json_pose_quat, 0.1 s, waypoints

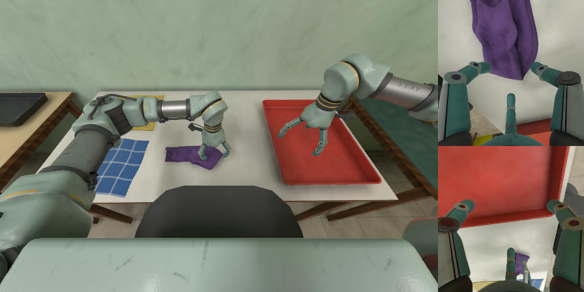R 444 -312 158, 0 0 -100, -79 62 0, 133, tips 0 -75 147, 64 37 147, -65 37 146. L 443 20 63, -1 0 -100, 99 14 -1, 77, tips 0 46 147, 40 -23 146, -40 -23 146. Base. Head 0 54. Camera 99 -2 587, 58 0 -82, 0 -100 0
{"right": {"position": [0.444, -0.312, 0.158], "rotation": [0.001, 0.438, -0.899, -0.001], "gripper": 0.133, "thumb": [0.000, -0.075, 0.147], "index": [0.064, 0.037, 0.147], "middle": [-0.065, 0.037, 0.146]}, "left": {"position": [0.443, 0.020, 0.063], "rotation": [0.002, -0.655, -0.756, 0.002], "gripper": 0.077, "thumb": [0.000, 0.046, 0.147], "index": [0.040, -0.023, 0.146], "middle": [-0.040, -0.023, 0.146]}, "base": [0.000, 0.000, 0.000], "head": [0.001, 0.950]}

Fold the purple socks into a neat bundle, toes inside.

{"right": {"position": [0.443, -0.312, 0.158], "rotation": [0.000, 0.443, -0.896, -0.003], "thumb": [0.000, -0.075, 0.146], "index": [0.064, 0.038, 0.147], "middle": [-0.064, 0.038, 0.147]}, "left": {"position": [0.441, 0.019, 0.054], "rotation": [0.003, -0.655, -0.756, 0.002], "gripper": 0.069, "thumb": [0.000, 0.042, 0.147], "index": [0.036, -0.021, 0.146], "middle": [-0.036, -0.021, 0.146]}, "base": [0.001, 0.000, 0.000], "head": [0.010, 0.935]}
